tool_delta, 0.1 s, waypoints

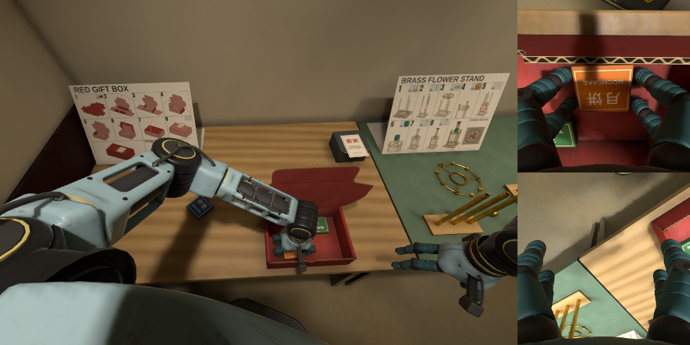R 371 513 95, -1 100 0, -85 -1 52, 112, tips 19 -66 131, 19 66 131, -19 66 131, -19 -66 131. L 102 694 206, 0 100 0, -100 0 -5, 60, tips 19 38 131, 19 -39 131, -19 -38 131, -19 39 131. Base. Head 20 54. Camera 1473, 0 81 58, 100 0 0

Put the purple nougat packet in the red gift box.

R500500500500500499500t500500500i500500500m500500500r500501500 L500504472500500500501t500499500i500500500m500500500r500500500 B500500500 E498500
